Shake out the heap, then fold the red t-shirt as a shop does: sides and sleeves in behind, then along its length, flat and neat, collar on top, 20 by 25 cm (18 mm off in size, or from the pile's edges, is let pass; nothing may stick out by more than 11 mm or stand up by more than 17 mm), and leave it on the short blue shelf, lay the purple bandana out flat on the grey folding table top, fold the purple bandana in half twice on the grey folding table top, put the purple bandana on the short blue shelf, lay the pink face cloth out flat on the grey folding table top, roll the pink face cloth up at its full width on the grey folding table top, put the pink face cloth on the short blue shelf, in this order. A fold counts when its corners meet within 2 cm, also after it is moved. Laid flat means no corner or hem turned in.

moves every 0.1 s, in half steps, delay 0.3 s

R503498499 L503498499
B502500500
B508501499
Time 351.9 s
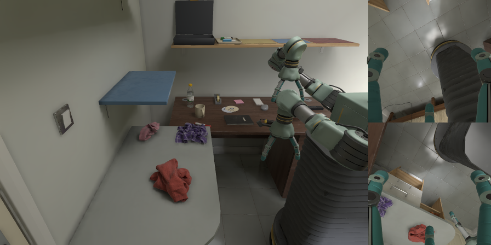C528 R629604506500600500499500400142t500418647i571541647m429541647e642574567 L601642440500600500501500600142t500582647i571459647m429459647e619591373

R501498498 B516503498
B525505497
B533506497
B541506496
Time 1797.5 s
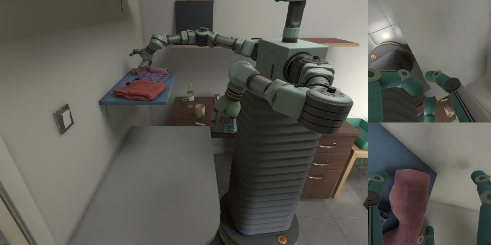C528 R426589623438567542512456589142t500418647i571541646m429541646e533543602 L534609436473595515404475487010t500500646i516490608m483490608e583556365

R504496502
R503498506
R502498508
R503500511500502500500
R502500513
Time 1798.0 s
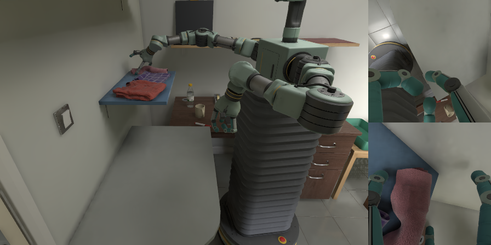C528 R426589623438567542512456589142t500418647i571541646m429541646e533544602 L534609436473595515404475487010t500500646i516490608m483490608e583556365

R503500515
R501498514502500501500
R503498515
R504496514
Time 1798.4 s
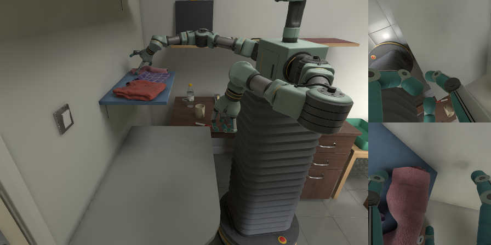C528 R425590625439567542513456589142t500418647i571541646m429541646e533545602 L534609436473595515404475487010t500500646i516490608m483490608e583556365

R504496514501500503500
R503496515
R505498516
R505498516502500501500
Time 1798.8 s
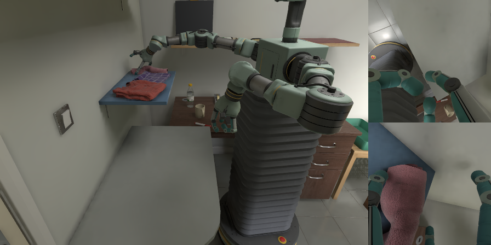C528 R425590627438566542513455589142t500418647i571541646m429541646e533546602 L534609436473595515404475487010t500500646i516490608m483490608e583556365

R506496515
R504496514501500503500
R504496514501500503500
R506496515
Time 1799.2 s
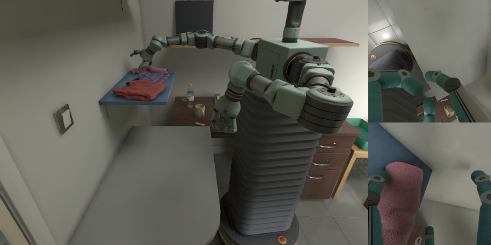C528 R425590630438566543513455588142t500418647i571541646m429541646e533546602 L534609436473595515404475487010t500500646i516490608m483490608e583556365

R506496515
R507496513502500501500
R506498510
hold
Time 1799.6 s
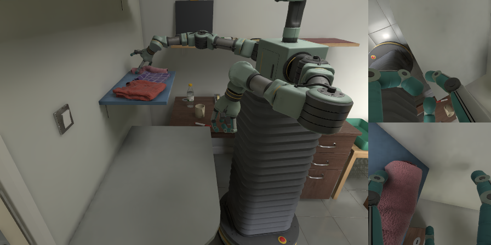C528 R425590632437565543514455588142t500418647i571541646m429541646e533547602 L534609436473595515404475487010t500500646i516490608m483490608e583556365

hold
R504496500
hold
hold
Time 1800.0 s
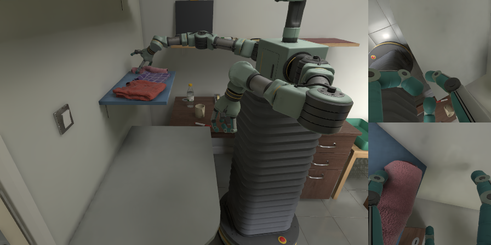C528 R425590635437564543514454588142t500418647i571541646m429541646e533548603 L534609436473595515404475487010t500500646i516490608m483490608e583556365

hold
R508496490499500502500
R509494484
R509490475
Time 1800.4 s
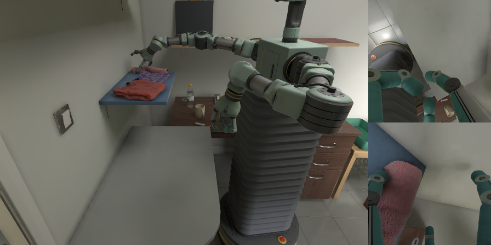C528 R425590635437564544514454588142t500418647i571541646m429541646e533548603 L534609436473595515404475487010t500500646i516490608m483490608e583556365

R511484472499498502500
R510474474
R511466479
R510460485
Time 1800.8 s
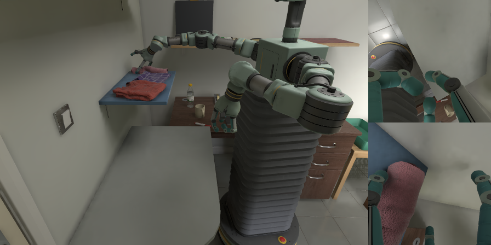C528 R425589633436564543514455588142t500418647i571541646m429541646e534547604 L534609436473595515404475487010t500500646i516490608m483490608e583556365

R511458488
R514460492496502503500
R516462491493502505500
R522464494488504509500
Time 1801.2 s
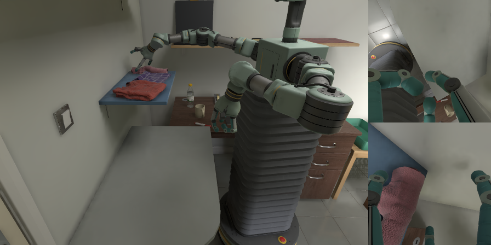C528 R426584629436564543514455588142t500418647i571541646m429541646e535543605 L534609436473595515404475487010t500500646i516490608m483490608e583556365

R524464493485506510500
R529466493484506512500
R531468494484506512500
R533472493484506512500
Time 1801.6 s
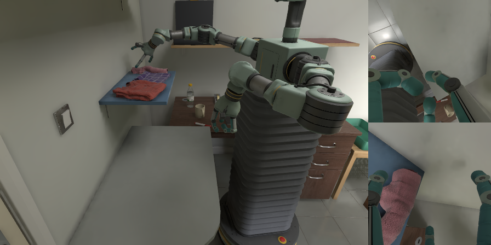C528 R428578628434563541517459590142t500418647i571541646m429541646e538539607 L534609436473595515404475487010t500500646i516490608m483490608e583556365

R533472493485506510500
R535474494485506510500
R537476495488504509500
R539478496488504509500
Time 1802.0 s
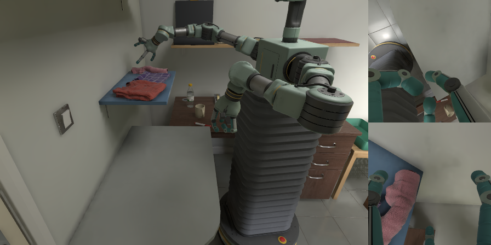C528 R433574627431562538523469592142t500418647i571541646m429541646e543537613 L534609436473595515404475487010t500500646i516490608m483490608e583556365

R540480497488504509500
R540482497488504509500
R540482497488504509500
R540484497488504509500
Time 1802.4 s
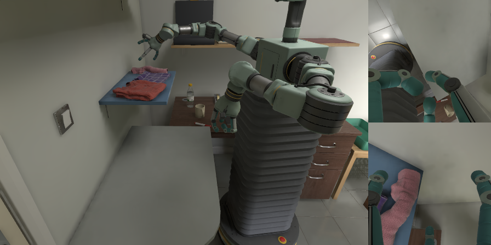C528 R438570626429561535527477594142t500418647i571541646m429541646e549535619 L534609436473595515404475487010t500500646i516490608m483490608e583556365

R540486497489504508500
R540488497489504508500
R540490497489504508500
R542490498489504508500
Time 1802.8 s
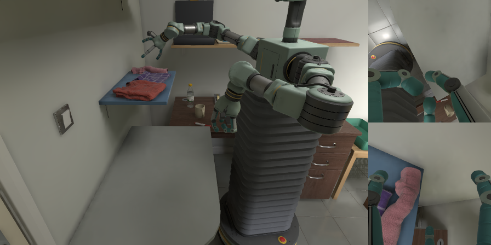C528 R444568625427559533530484594142t500418647i571541646m429541646e556536625 L534609436473595515404475487010t500500646i516490608m483490608e583556365

R542492498492504507500
R536494497493502505500
R528494499494502503500
R519494499
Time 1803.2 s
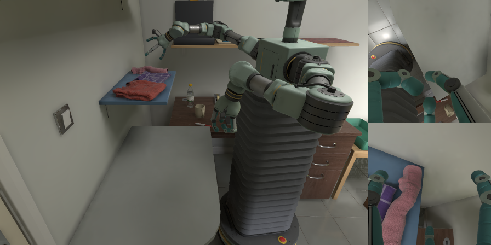C528 R451566625424558531533493594142t500418647i571541646m429541646e562537630 L534609436473595515404475487010t500500646i516490608m483490608e582556365

R510496499
R505498498499500502500
hold
R503498499
